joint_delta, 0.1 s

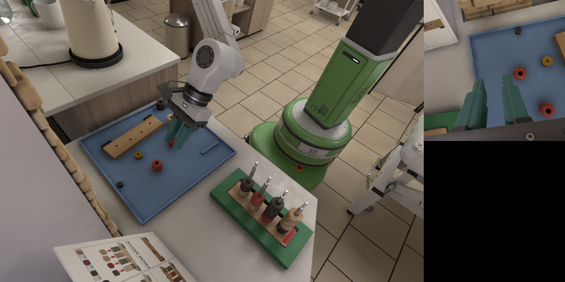R joints 34 92 -122 119 41 -57 -89, 865 142 898, 48 13 -87, 26 -97 0, 23. Torso joints 432. Base. Camera 1004 497 1366, -37 -52 -77, -88 47 11

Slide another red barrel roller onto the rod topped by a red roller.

R501491493489492506496525 B500500500
